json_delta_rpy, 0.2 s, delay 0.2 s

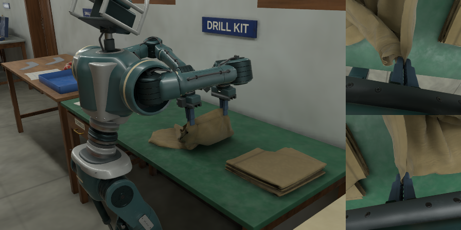R 517 -84 973, 7 0 -100, -1 100 0, 4. L 326 -83 976, 5 -9 -99, -1 -100 9, 4. Base. Camera -523 -1151 1519, 54 76 -35, 81 -59 -4

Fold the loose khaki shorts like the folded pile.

{"right": {"position": {"x": -0.4, "y": -14.3, "z": -11.9}, "rotation": {"roll": 0.2, "pitch": 0.4, "yaw": -0.4}, "grip": 0.02}, "left": {"position": {"x": 0.2, "y": -14.4, "z": -12.1}, "rotation": {"roll": -1.0, "pitch": -0.5, "yaw": 0.0}, "grip": 0.01}}
